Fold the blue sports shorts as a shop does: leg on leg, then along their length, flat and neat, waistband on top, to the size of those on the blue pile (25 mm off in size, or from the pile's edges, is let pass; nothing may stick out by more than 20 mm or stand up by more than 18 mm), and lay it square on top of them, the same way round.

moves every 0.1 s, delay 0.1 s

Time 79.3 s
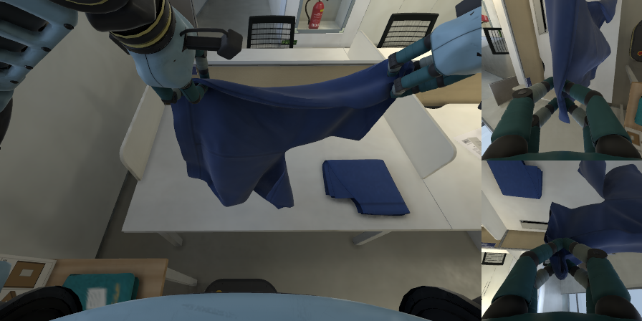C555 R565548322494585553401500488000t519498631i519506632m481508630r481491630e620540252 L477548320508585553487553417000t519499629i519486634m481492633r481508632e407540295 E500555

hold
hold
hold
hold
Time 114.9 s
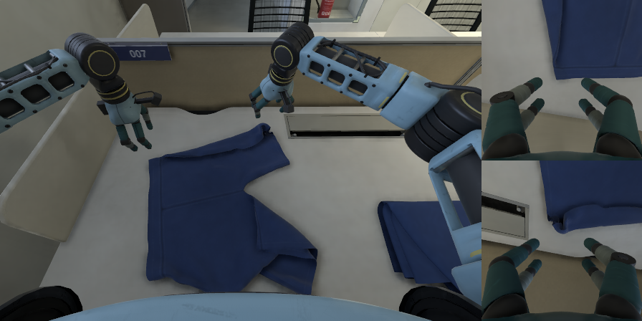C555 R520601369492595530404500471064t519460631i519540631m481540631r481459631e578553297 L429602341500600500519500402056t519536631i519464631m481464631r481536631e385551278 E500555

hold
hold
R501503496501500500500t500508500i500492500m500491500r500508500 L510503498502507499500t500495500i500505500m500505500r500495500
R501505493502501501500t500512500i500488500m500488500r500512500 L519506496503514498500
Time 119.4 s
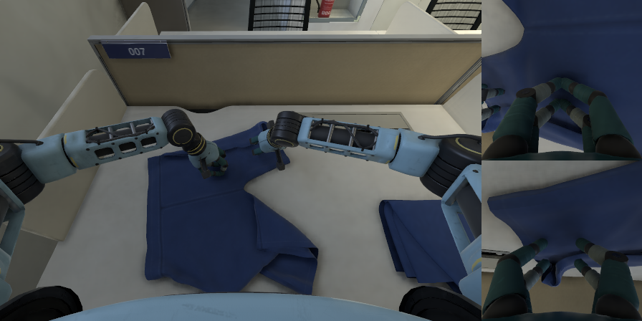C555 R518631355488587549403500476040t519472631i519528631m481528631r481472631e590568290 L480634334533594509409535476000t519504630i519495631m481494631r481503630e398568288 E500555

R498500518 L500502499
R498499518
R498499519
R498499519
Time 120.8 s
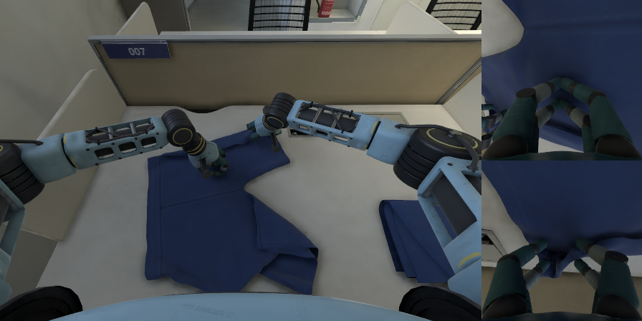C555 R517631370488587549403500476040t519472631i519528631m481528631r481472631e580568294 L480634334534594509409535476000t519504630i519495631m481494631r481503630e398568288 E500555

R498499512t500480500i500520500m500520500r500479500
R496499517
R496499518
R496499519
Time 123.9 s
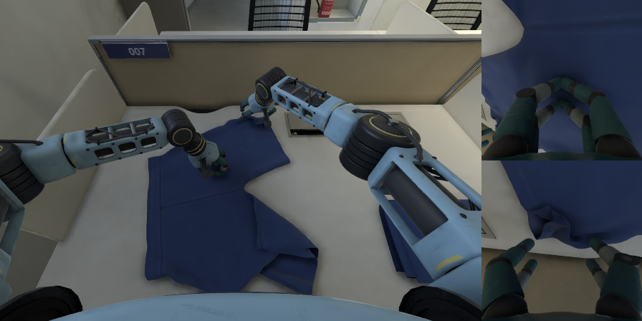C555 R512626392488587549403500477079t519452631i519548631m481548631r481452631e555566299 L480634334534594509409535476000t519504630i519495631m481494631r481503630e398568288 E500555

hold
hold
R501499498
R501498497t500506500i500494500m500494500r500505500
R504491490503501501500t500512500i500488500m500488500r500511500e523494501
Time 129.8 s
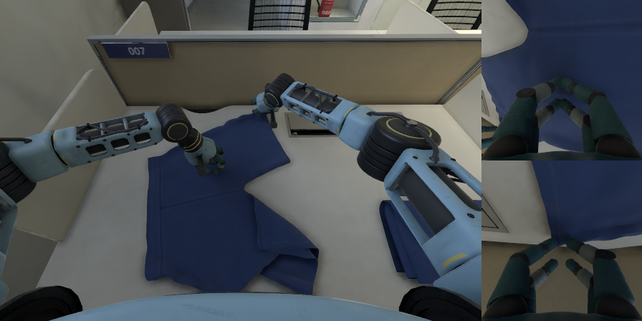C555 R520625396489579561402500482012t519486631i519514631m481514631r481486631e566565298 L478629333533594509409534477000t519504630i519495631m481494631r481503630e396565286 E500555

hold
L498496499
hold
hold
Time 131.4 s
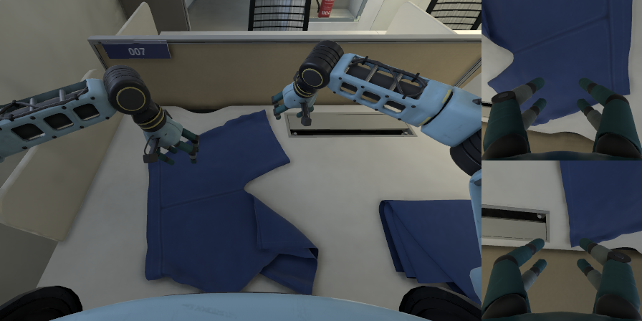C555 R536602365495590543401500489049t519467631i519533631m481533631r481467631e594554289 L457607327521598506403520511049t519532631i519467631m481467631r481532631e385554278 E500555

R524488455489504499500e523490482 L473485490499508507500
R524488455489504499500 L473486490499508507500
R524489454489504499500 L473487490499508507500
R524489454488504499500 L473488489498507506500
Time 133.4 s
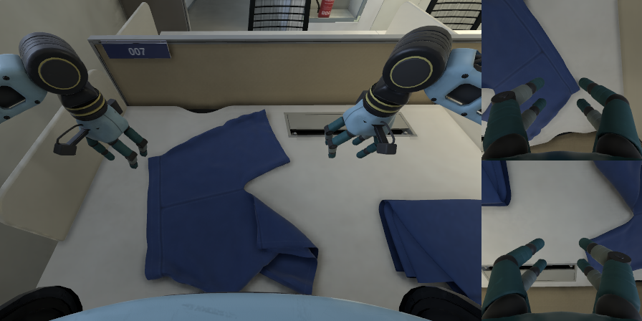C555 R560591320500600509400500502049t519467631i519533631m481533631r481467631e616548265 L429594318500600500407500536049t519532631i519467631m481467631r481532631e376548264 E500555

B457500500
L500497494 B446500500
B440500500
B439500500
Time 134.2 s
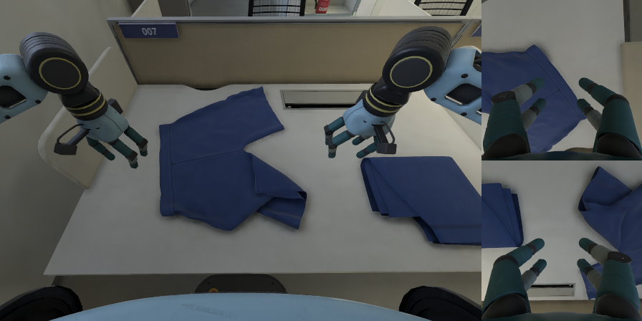C555 R560591321500600509400500502049t519467631i519533631m481533631r481467631e616548267 L429593319500600500407500536049t519532631i519467631m481467631r481532631e376549266 E500555

hold
hold
hold
hold
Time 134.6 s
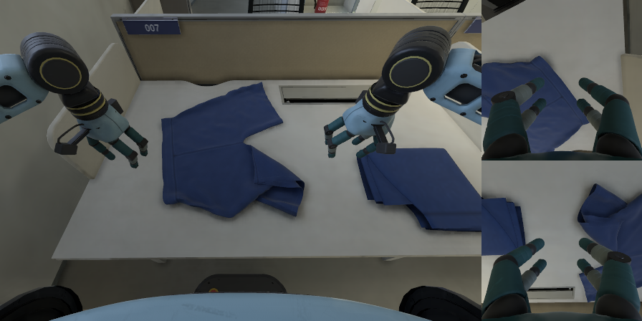C555 R560591321500600509400500502049t519467631i519533631m481533631r481467631e616548266 L429594319500600500407500536049t519532631i519467631m481467631r481532631e376549266 E500555

hold
hold
hold
hold
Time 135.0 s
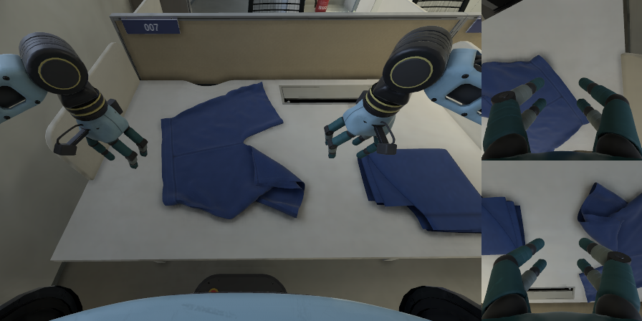C555 R559591321500600509400500502049t519467631i519533631m481533631r481467631e616548266 L429593319500600500407500536049t519532631i519467631m481467631r481532631e376548265 E500555

hold
hold
hold
R497503496500507500500 L502502497500492500500
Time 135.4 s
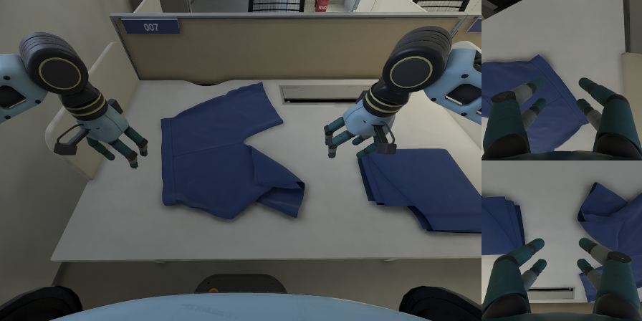C555 R559591320500600509400500502049t519467631i519533631m481533631r481467631e616548265 L429594319500600500407500536049t519532631i519467631m481467631r481532631e376548265 E500555

R493506493500514501500 L504506496500484500500
R490509491500520501500 L506508494500478500500
R489510489499522501500 L506509494500476500500
R489510489499523501500 L506509493500475500500
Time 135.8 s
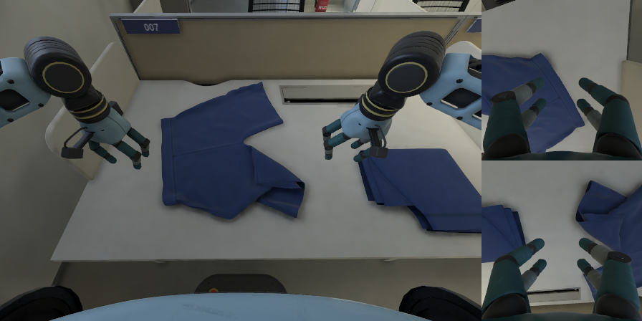C555 R558593319501600509401500515049t519467631i519533631m481533631r481467631e616549266 L430595318500600500403500523049t519532631i519467631m481467631r481532631e376549265 E500555

R489510489499523501500 L506509494500475500500
R489510490500523501500 L506509494500475500500
R490510490500522501500 L507509494500475499500
R490510490499522502500 L507509493501475499500
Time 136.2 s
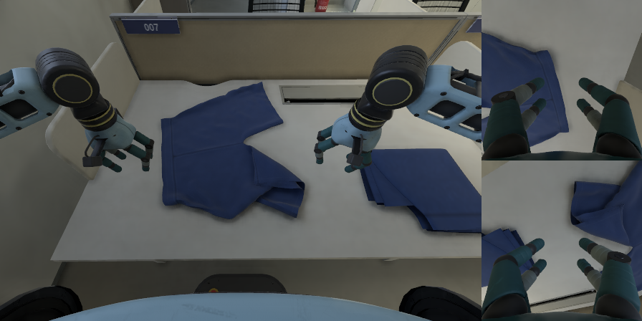C555 R554596316502600507408499540049t519467631i519533631m481533631r481467631e615550268 L432598316499600500400499494049t519532631i519467631m481467631r481532631e376550265 E500555

R489510489499522502500 L506508493501475500500
R489509489499522501500 L506508493500475500500
R489509489500522501500 L506509494500475500500
R490510490500522501500 L506509494500475499500
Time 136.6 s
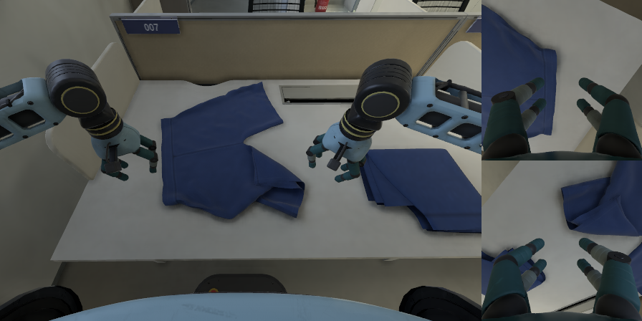C555 R550600313502600506422498562049t519467631i519533631m481533631r481467631e614551269 L434601314499600500406500466049t519532631i519467631m481467631r481532631e376551265 E500555

R490510490500523501500e497501505 L506509494500476500500
R490510490499523501500 L506508494500476500500e501501502
R489510489499522501500 L507509494500476500500e500499502
R489510489499522502500 L506509494500475499500
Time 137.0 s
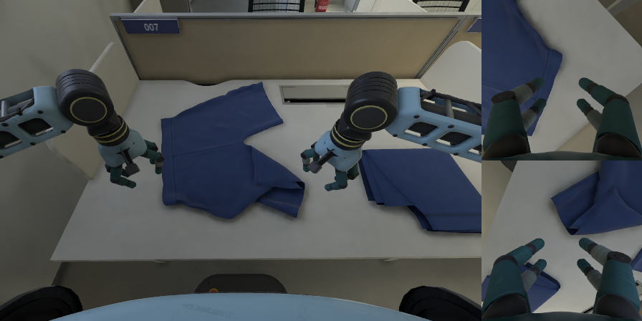C555 R547603310503600505441498580049t519467631i519533631m481533631r481467631e613552271 L436604312499600500419500441049t519532631i519467631m481467631r481532631e376552266 E500555

R489510489500522502500 L506509494500475499500
R490509490500523501500 L506508493500475500500
R490510490499522501500 L506508493500475500500
R490510489499522501500 L507509494500475500500
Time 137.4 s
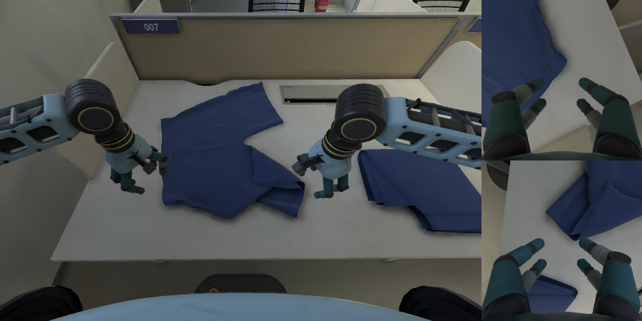C555 R543606307503600504463498593049t519467631i519533631m481533631r481467631e611553273 L438607311500600500440500420049t519532631i519467631m481467631r481532631e376552266 E500555

R490510489499522502500 L507509494501475500500
R490510490500522501500 L507509494501475500500
R489510490500523501500 L506509493501476500500
R489510490500522501500 L506509493500476499500
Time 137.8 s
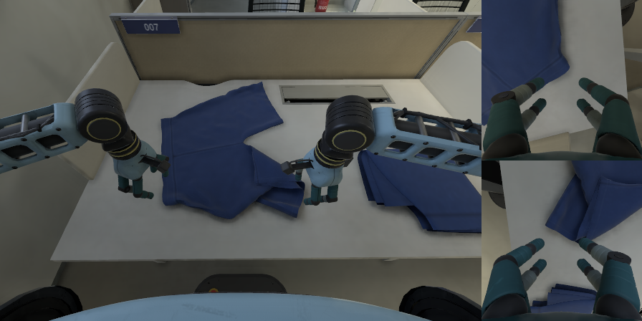C555 R540610303502600502488498599049t519467631i519533631m481533631r481467631e610555274 L441611309499600500465500406049t519532631i519467631m481467631r481532631e377553267 E500555

R489509490500522502500 L506509494500475499500
R490510489499522502500 L506508494500475499500
R490510489499523501500 L506508494500475500500
R490510489499523501500 L506508494500476500500
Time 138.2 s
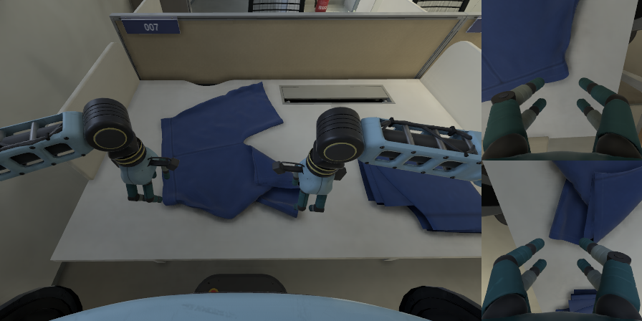C555 R536613300501600501514499599049t519467631i519533631m481533631r481467631e608558276 L443614307500600500493500400049t519532631i519467631m481467631r481532631e377555267 E500555

R490509490500521501500 L506508494500477500500
R493506493500515501500e495502504 L505506495500483500500
hold
R499501498
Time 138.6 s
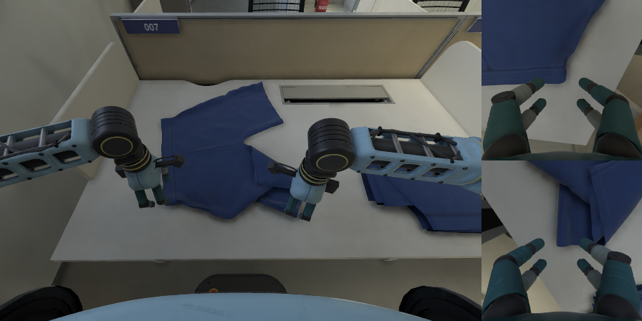C555 R533616297500600500537500593049t519467631i519533631m481533631r481467631e607560278 L444616305500600500519500402049t519532631i519467631m481467631r481532631e378556268 E500555

hold
hold
R500510503500497500500 L502510501
R500520506500495500500 L503520503
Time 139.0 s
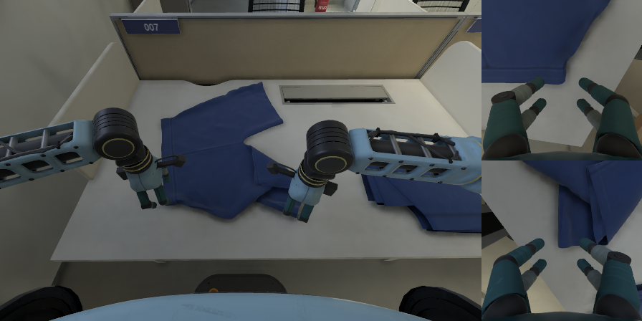C555 R533617297500600500540500592049t519467631i519533631m481533631r481467631e606560278 L445617305500600500522500402049t519532631i519467631m481467631r481532631e378556268 E500555

R500528509500493500500 L505529505e505507508
R501531509500493500500 L505531506
R501531506 L504531504
R501531502 L502531501
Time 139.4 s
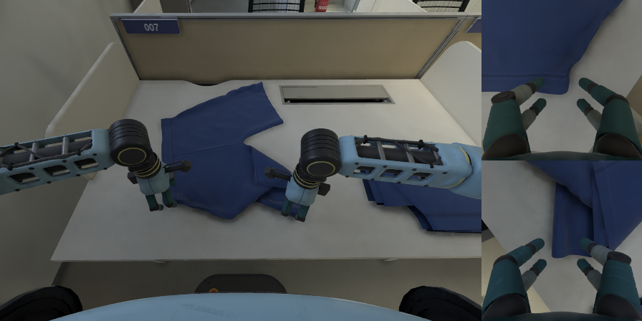C555 R533626300500600499533501594049t519467631i519533631m481533631r481467631e605563278 L446626307500600500522500402049t519532631i519467631m481467631r481533631e380559270 E500555

R500525500 L501525499
R500519500 L500518499
R500510499 L500510499
hold
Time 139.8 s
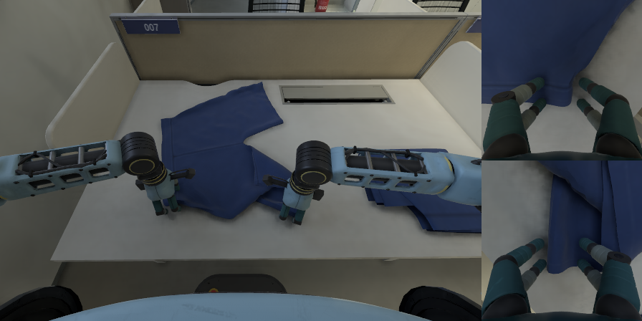C555 R533634301500600500532500595049t519467631i519533631m481533631r481467631e604566278 L447634307500600500522500402049t519532631i519467631m481467631r481533631e381562272 E500555

hold
hold
Rt500506500i500494500m500494500r500506500 Lt500494500i500506501m500506500r500494500
Rt500512500i500488500m500488500r500512500 Lt500488500i500512501m500512500r500488500
R500502499t500503500i500497500m500497500r500503500
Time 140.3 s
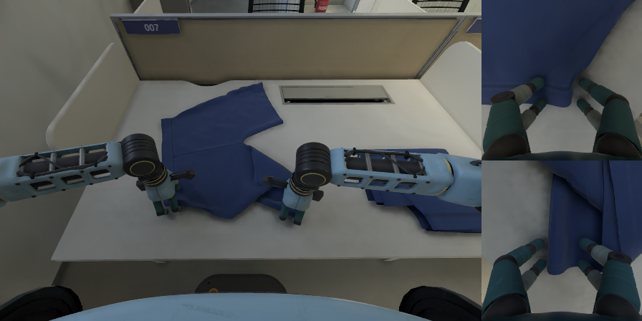C555 R533635301500600501532499595048t519468631i519532631m481532631r481468631e604567278 L447635308500600501522501402047t519531631i519468631m481468631r481532631e381562272 E500555

Rt500508498i500485497m500485497r500514497 Lt500492498i500512498m500512498r500488498
Rt500504500i500495500m500495500r500505500 Lt500481493i500529489m500529489r500472489
Lt500475488i500538480m500537480r500464480
Rt500505499i500492498m500492498r500509498 Lt500483493i500525488m500525488r500476488
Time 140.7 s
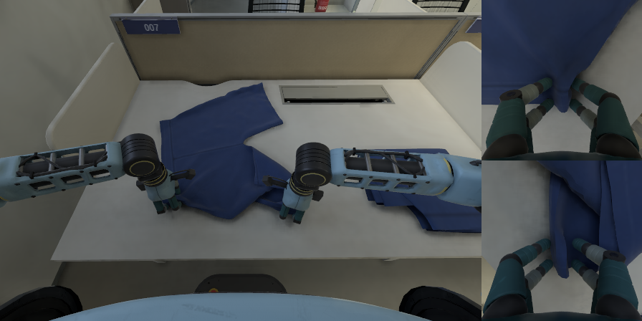C555 R533635301500600501532499595027t519478630i519522630m481521630r481480630e604567278 L447635308500600501522501402017t519516629i519483629m481484629r481515629e381562272 E500555

Rt500516493i500475490m500476490r500525489 Lt500493498i500510496m500511496r500489496
Rt500520491i500470486m500470486r500530485 Lt500497500i500505499m500506499r500495499
Rt500511496i500483493m500483493r500517492 Lt500499501i500502501m500502500r500498500
Rt500502501i500496500m500492498r500507498 Lt500500501i500500501m500500501r500500501
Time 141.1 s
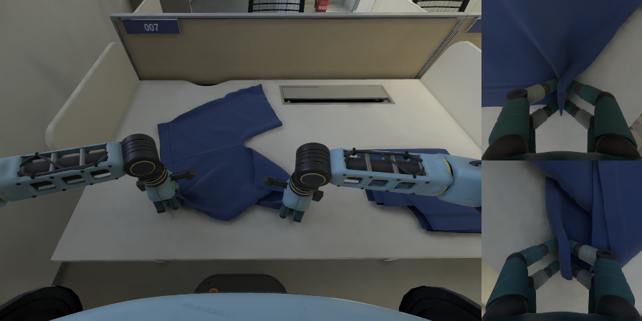C555 R533635301500600500532500595000t519490626i519506625m481509627r481492627e604567278 L447635307500600500522500402003t519510628i519491627m481491627r481508627e381562272 E500555

Rt500500502i500500502m500497500r500503500 Lt500501501i500498501m500499501r500501501
Rt500499502i500502502m500499501r500501501 Lt500501501i500498501m500498501r500502501
Rt500499502i500503502m500500501r500500501 Lt500501501i500497501m500497501r500503501
Rt500499501i500503502m500501501r500500501 Lt500501501i500497502m500497502r500503502
Rt500499501i500503502r500499501 Lt500501501i500496502m500497502
Rm500502502 Lr500502501
Rt500499501i500503502r500499501
Rt500506498i500493498m500492498r500509497 Lt500493498i500508498m500509497r500491497
Rt500516492i500479488m500478488r500524487 Lt500483492i500522489m500523488r500476488
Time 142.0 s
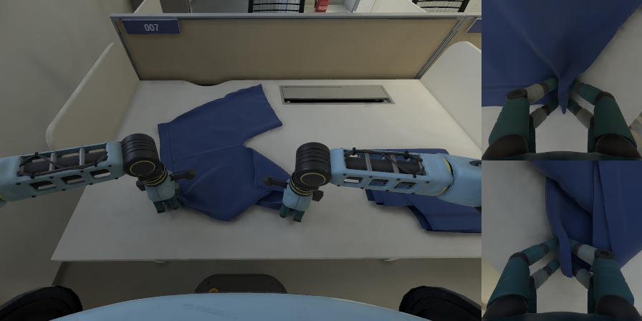C555 R533635301500600500532500595007t518487630i519510629m481510629r481489630e604567278 L447635307500600500522500402010t519513631i519488629m481487630r481513630e381562272 E500555

Rt500525486i500467477m500466476r500535475 Lt500475485i500534477m500534476r500465476
Rt500524485i500466474m500465473r500536472 Lt500475484i500535474m500534474r500465473
Ri500467475 Li500534475r500465474
hold
Lr500466474
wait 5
R504493500501498500500 L500495499
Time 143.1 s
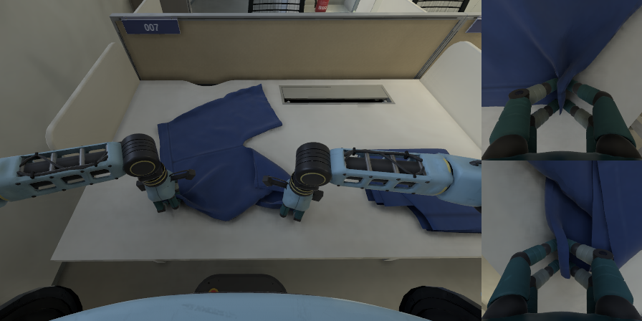C555 R533635301500600500532500595000t518491629i519507628m481508629r481492629e604567278 L447635307500600500522500402001t518509629i519491628m481492628r481508629e381562272 E500555

R508485501501497500500 L500489499501500500500
R512479502502493500500 L500486499501499500500
R515477502502490500500 L500486499502499500500
R519478502503488500500 L500489499502498501500
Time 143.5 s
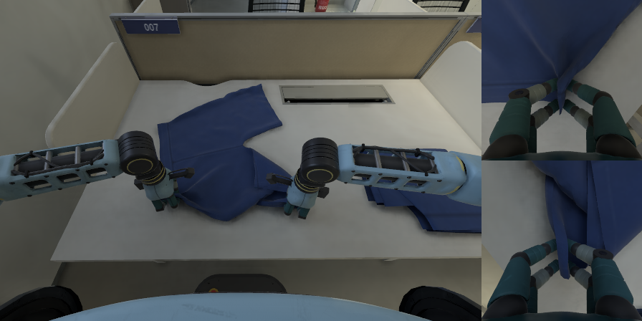C555 R535630301500600501527499596000t518491629i519507628m481508629r481492629e606565276 L447632307500600501522501403001t518509629i519491628m481492628r481508629e381562271 E500555

R521480503503487499500 L500490499502498501500
R522480504503486499500 L500491499502498501500
R520480505503486499500 L500491500502499500500
R518479506503487499500 L499491500502499500500
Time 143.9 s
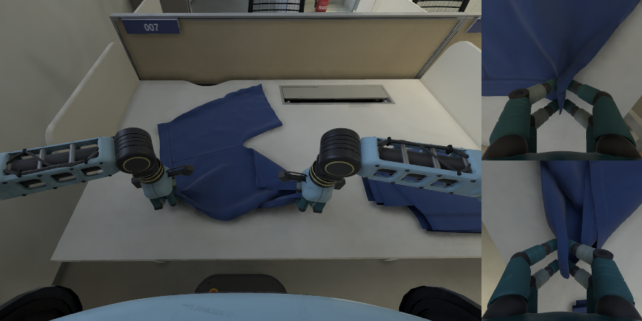C555 R542623303500600505512495599000t518491629i519507628m481508629r481492629e611560271 L446629307499600503524504403001t518509629i519491628m481492628r481508629e380561271 E500555

R515478507503488499500 L499490501502498501500
R512476509503489500500 L499488502502498501500
R509476510503490500500 L499487503502498501500
R507475512504491500500 L499487503502499500500
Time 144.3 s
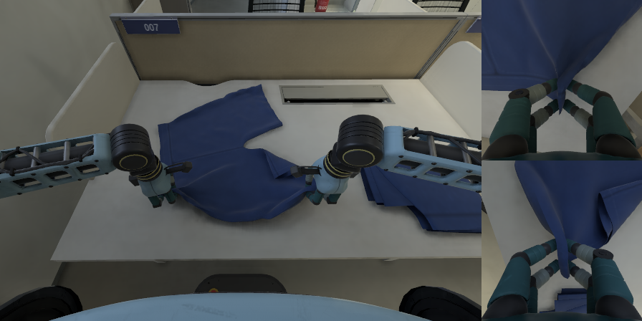C555 R547616305499600508498492600000t518491629i519507628m481508629r481493629e615557266 L446625308498600506526506404001t518509629i519491628m481492628r481508629e380560270 E500555

R506475513504491500500 L499487503502499501500
R505474513504491500500e501488499 L498487503502499501500
R504474513504491500500 L498486504502499501500
R504474514504491500500 L498486504502498500500
